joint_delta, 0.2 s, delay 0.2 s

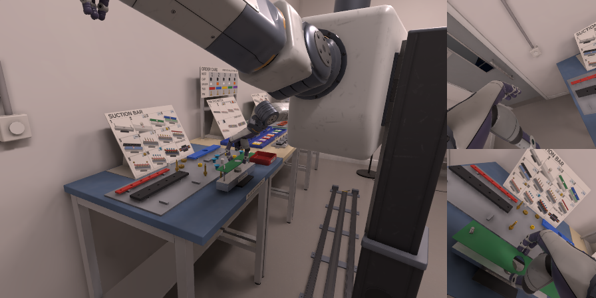R joints 50 51 -78 131 25 -76 70, 438 -129 942, 0 1 -100, 98 19 1, 44, tips 16 18 124, 24 76 125, 7 76 125, -10 43 56, -22 42 51. L joints 157 73 -101 122 98 -115 70, 353 353 1378, 0 0 -100, -88 -48 0, 96, tips 15 12 123, 21 -106 124, 4 -106 125, -13 -107 122, -28 -104 102. Torso joints 782. Base. Camera -115 624 1257, 62 -74 -28, -77 -64 1

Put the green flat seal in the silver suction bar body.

R463493480464449539508485t502533490i498483496m500484495r500500500l500500500 L500500500500500500499500
